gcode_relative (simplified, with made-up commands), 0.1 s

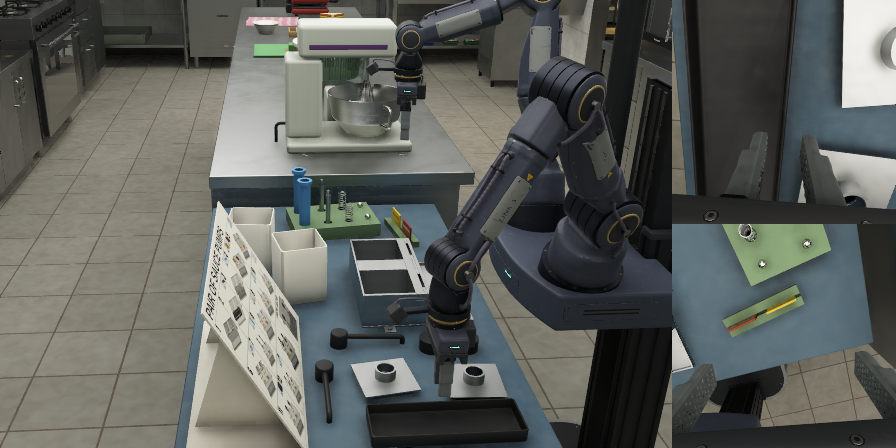R 341 -348 272, 0 0 -100, -18 -98 0, 110. L 394 421 61, 0 0 -100, 0 -100 0, 26. Base. Camera 668 1473 820, -8 -91 -40, -100 8 1

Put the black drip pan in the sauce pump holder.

T2 G91 G1 X-0.4 Y-0.2 Z-1.6
